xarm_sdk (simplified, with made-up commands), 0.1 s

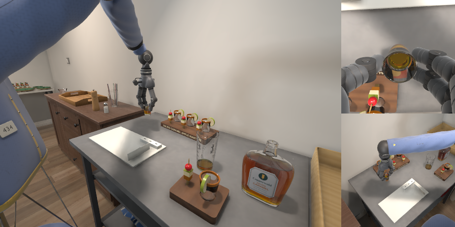R 685 157 154, 0 1 -100, -43 90 1, 35, tips 0 -29 176, 15 28 178, -15 29 178. Base. Camera 529 -701 401, 31 90 -32, 95 -32 1
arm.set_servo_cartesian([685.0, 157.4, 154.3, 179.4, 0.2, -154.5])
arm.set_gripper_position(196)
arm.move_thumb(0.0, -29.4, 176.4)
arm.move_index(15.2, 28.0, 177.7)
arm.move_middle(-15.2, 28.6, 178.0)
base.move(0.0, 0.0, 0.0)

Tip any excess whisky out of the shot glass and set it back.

arm.set_servo_cartesian([708.1, 106.6, 174.1, 179.8, 0.0, -154.9])
arm.set_gripper_position(113)
arm.move_thumb(0.0, -20.6, 174.1)
arm.move_index(15.2, 21.4, 175.8)
arm.move_middle(-15.2, 20.6, 176.0)
base.move(0.0, -0.1, 0.0)
